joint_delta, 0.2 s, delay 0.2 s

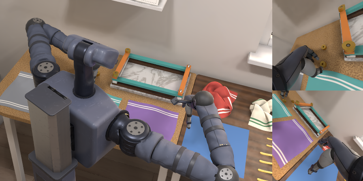R joints 92 83 -78 133 -87 63 -170, 405 -245 932, 0 0 -100, 74 67 0, 96, tips 15 -12 123, 21 106 124, 4 106 125, -13 107 122, -28 104 102. L joints 93 60 -105 143 56 -109 136, 377 276 827, 0 0 -100, -57 -82 0, 15, tips 16 -25 123, 16 -67 124, 6 -44 73, -10 -41 65, -21 -39 59. Torso joints 565. Base. Camera -675 -733 2144, 59 42 -69, 63 -77 8

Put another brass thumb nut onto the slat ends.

L483498490496477507506508t499505501i499494501m500500501r500500500l500500501 B500500500
